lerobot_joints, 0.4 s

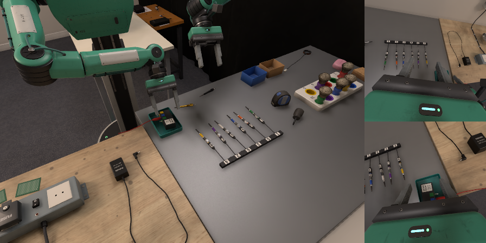R joints 73 -6 -103 93 -149 90 105, 532 176 86, 67 2 -74, 3 -100 -1, 75. L joints 55 82 -61 137 -138 58 67, 530 344 248, 75 -9 -66, -3 -99 10, 59. Torso joints 770. Camera 1120 52 630, -66 21 -72, 32 95 -2
{"right_j1.pos": 73.2, "right_j2.pos": -5.7, "right_j3.pos": -103.0, "right_j4.pos": 93.3, "right_j5.pos": -149.2, "right_j6.pos": 89.5, "right_j7.pos": 104.9, "right_grip.pos": 69, "left_j1.pos": 54.6, "left_j2.pos": 82.4, "left_j3.pos": -61.0, "left_j4.pos": 136.7, "left_j5.pos": -137.8, "left_j6.pos": 58.0, "left_j7.pos": 66.5, "left_grip.pos": 54, "t1.pos": 769.7}

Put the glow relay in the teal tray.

{"right_j1.pos": 75.7, "right_j2.pos": -5.7, "right_j3.pos": -99.9, "right_j4.pos": 97.7, "right_j5.pos": -146.4, "right_j6.pos": 94.3, "right_j7.pos": 104.8, "right_grip.pos": 69, "left_j1.pos": 54.6, "left_j2.pos": 82.3, "left_j3.pos": -61.0, "left_j4.pos": 136.6, "left_j5.pos": -137.8, "left_j6.pos": 58.1, "left_j7.pos": 66.5, "left_grip.pos": 54, "t1.pos": 769.6}
